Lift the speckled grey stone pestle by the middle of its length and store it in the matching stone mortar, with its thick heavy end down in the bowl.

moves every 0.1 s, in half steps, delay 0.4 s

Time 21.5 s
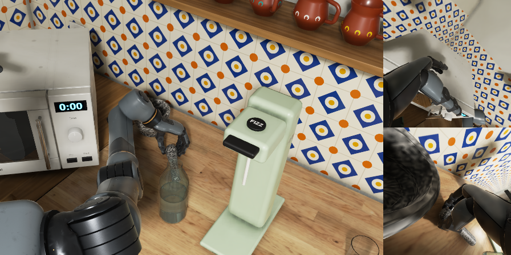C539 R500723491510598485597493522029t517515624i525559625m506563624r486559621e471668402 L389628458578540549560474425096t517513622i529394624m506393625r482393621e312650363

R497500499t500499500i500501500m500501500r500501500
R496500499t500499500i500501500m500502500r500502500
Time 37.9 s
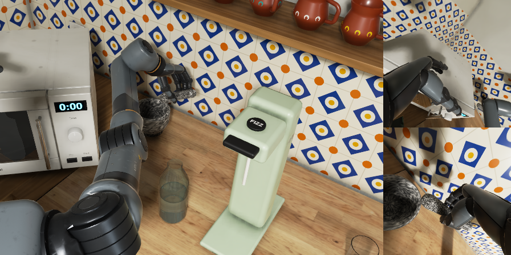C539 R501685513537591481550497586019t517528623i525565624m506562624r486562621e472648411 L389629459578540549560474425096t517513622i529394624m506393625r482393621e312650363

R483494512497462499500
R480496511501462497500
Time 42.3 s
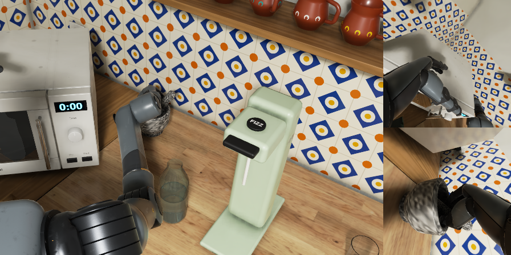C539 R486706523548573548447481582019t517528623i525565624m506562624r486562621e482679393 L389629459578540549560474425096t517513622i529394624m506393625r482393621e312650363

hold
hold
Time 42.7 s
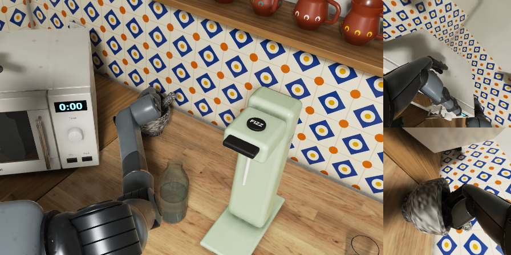C539 R486708523548573549447480582019t517528623i525565624m506562624r486562621e482679393 L389628458578540549560474425096t517513622i529394624m506393625r482393621e312650363

hold
R500500500t501518495i499489497m500496499r500496499
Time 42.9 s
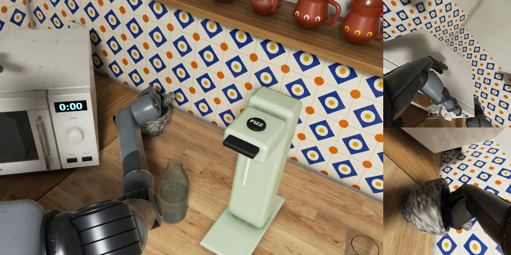C539 R486707523548573548447481582019t517528623i525565624m506562624r486562621e482679393 L389629459578540549560474425096t517513622i529394624m506393625r482393621e312650363

Rt500505499i500497499m500499500r500499500
Rt500499500i500501500m500501500r500501500
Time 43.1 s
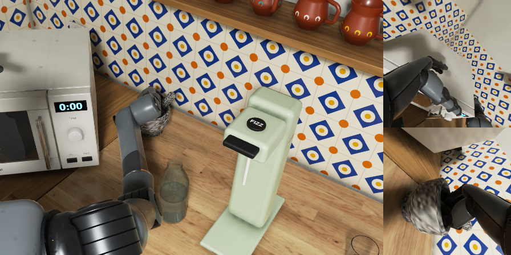C539 R486707523548573548447481582019t517528623i525565624m506562624r486562621e482679393 L389629459578540549560474425096t517513622i529394624m506393625r482393621e312650363

Ri500502500m500502500r500502500
R499496498t500499500i500502500m500503500r500503500
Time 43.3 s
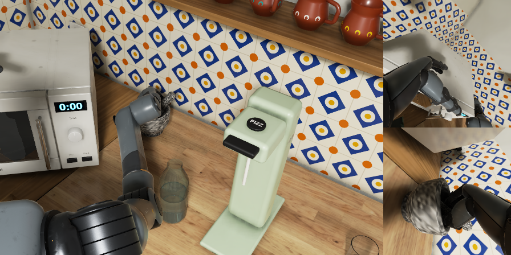C539 R486707523548573548447481582019t517528623i525565624m506562624r486562621e482679393 L389629458578540549560474425096t517513622i529394624m506393625r482393621e312650363

R497488497t500499500i500502500m500503500r500503500
R494476494t500495500i501506500m500508500r499508500
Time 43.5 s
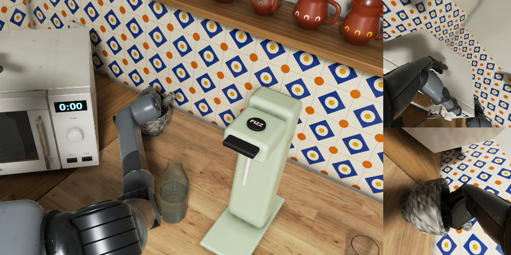C539 R486707523548573548447480582020t517527624i525565624m506562624r486562621e482679393 L389628458578540549560474425096t517513622i529394624m506393625r482393621e312650363

R490464489t500489499i501511500m500512500r499510500
R487452485t500484499i501514500m500514500r499515500
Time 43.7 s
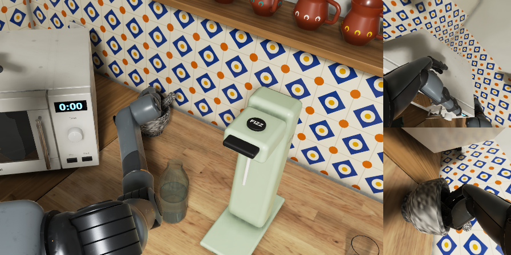C539 R486707523548573548447480582023t517525624i525567624m506563624r486563621e482679393 L389628458578540549560474425096t517513622i529394624m506393625r482393621e312650363

R486442483t500490500i501509500m500510500
R486434483t500496500r499507500
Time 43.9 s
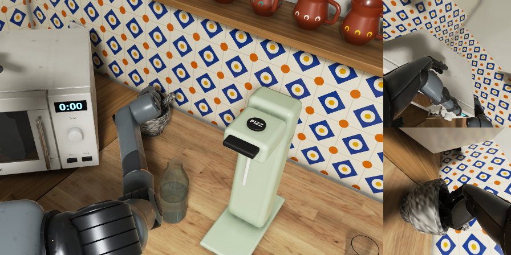C539 R485706522548573548447480582026t517524624i525568624m506566624r486565621e482679393 L389629458578540549560474425096t517513622i529394624m506393625r482393621e312650363

R487430485m500502500
R488432489t500501500
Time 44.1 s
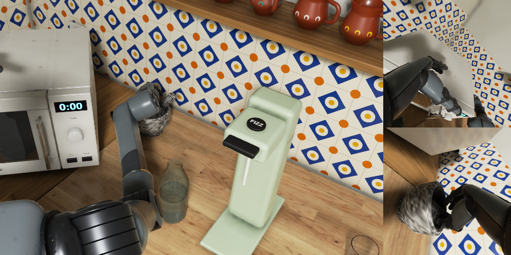C539 R484701521548573549447480582040t517518623i526576625m506574625r485573621e483680392 L389629458578540549560474425096t517513622i529394624m506393625r482393621e312650363

R491440492
R494454496
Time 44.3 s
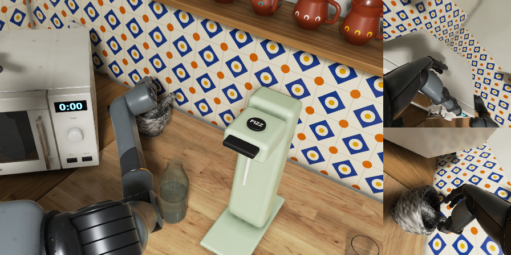C539 R482695519548573549447480582054t517510623i527582624m506581625r484580621e483680392 L389628458578540549560474425096t517513622i529394624m506393625r482393621e312650362

R497466497
R499482498
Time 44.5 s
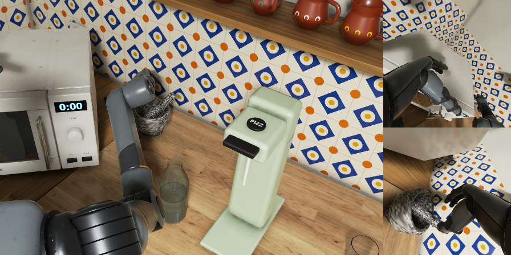C539 R481687518548573549447480582054t517511623i527582624m506582625r484582621e483680392 L389628458578540549560474425096t517513622i529394624m506393625r482393621e312650362

hold
R500498500
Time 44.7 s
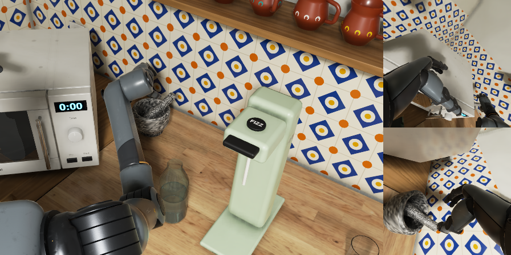C539 R480681517548573549447480582054t517511623i527582624m506582625r484582621e484679393 L389628458578540549560474425096t517513622i529394624m506393625r482393621e312650363

hold
hold
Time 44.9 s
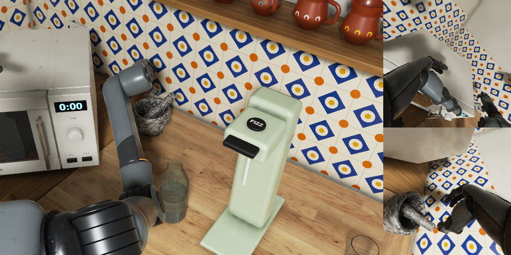C539 R480679517548573548447480582054t517511623i527582624m506582625r484582621e484678394 L389629458578540549560474425096t517513622i529394624m506393625r482393621e312650363

hold
hold
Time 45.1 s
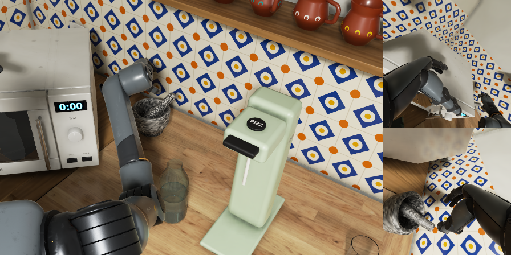C539 R480678517548573548447480582054t517511623i527582624m506582625r484582621e484678394 L389628458578540549560474425096t517513622i529394624m506393625r482393621e312650363

hold
hold
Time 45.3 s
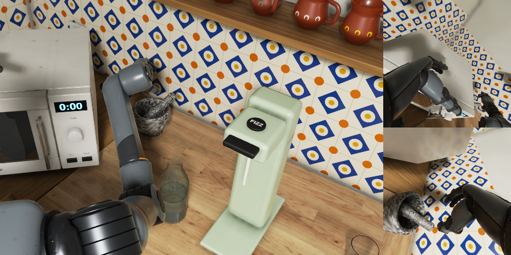C539 R480678517548573548447481582054t517511623i527582624m506582625r484582621e484678394 L389628458578540549560474425096t517513622i529394624m506393625r482393621e312650363

hold
hold
